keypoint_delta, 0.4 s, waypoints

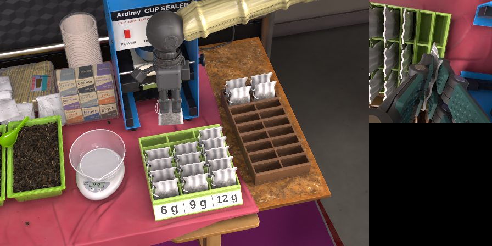R -58 1086 1035, 0 100 1, -6 -1 100, 6. Base. Camera 1274, -2 74 67, 100 2 0

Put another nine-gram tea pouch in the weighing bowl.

R345505454494501506499501497 B500500500
